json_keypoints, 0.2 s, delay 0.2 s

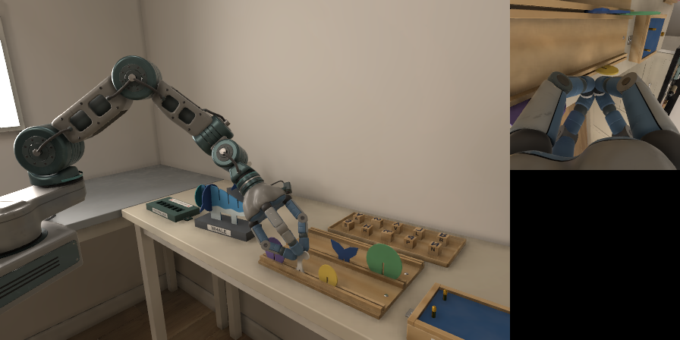R 286 -547 60, -32 -67 -67, -84 -13 53, 9, tips 0 -13 158, 13 0 159, 0 14 158, -14 0 158. Base. Camera -316 -695 383, 91 35 -24, 34 -94 -6
{"arm": {"points": [324.4, -466.1, 140.3, 298.0, -545.0, 52.6, 274.0, -548.7, 67.8], "thumb": [0.0, -13.3, 158.3], "index": [13.0, 0.0, 158.7], "middle": [0.0, 14.3, 158.4], "ring": [-14.2, 0.0, 158.3]}, "base": [0.0, 0.0, 0.000]}

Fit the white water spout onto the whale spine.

{"arm": {"points": [324.3, -466.1, 142.0, 294.3, -545.5, 56.5, 277.6, -548.1, 67.2], "thumb": [0.0, 14.3, 138.7], "index": [-26.7, 0.0, 125.5], "middle": [0.0, -24.8, 126.1], "ring": [25.1, 0.0, 127.0]}}
